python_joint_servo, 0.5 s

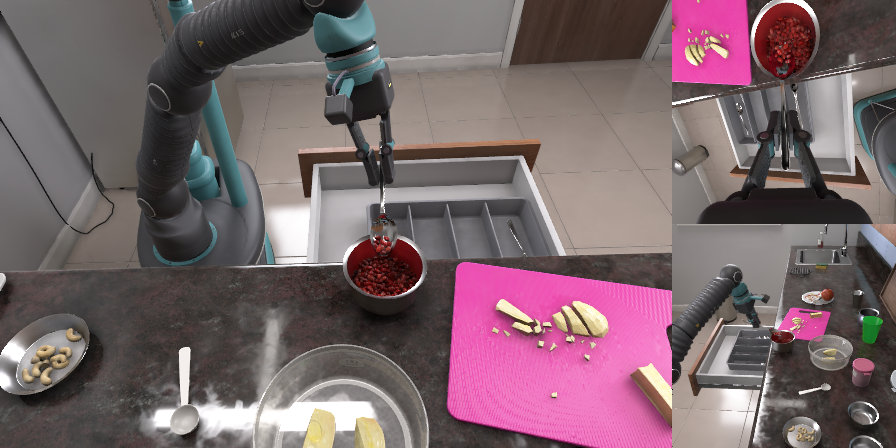R joints -46 26 38 -7 97 -113, 512 428 922, 32 15 -94, -35 -90 -26, 8. Torso joints 117. Camera 954 300 1315, -68 9 -73, 20 98 -6
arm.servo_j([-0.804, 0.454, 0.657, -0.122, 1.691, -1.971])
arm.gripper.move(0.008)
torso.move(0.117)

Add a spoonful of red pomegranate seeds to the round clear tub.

arm.servo_j([-0.632, 0.539, 0.517, 0.267, 1.777, -1.841])
arm.gripper.move(0.000)
